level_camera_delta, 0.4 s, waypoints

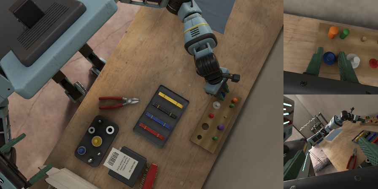R -310 738 -46, 78 7 62, 55 39 -74, 110. L 353 1014 178, 52 76 -39, -57 -3 -82, 31. Camera 1055, 1 99 17, 100 -1 0

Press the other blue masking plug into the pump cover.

L500500500500500500469
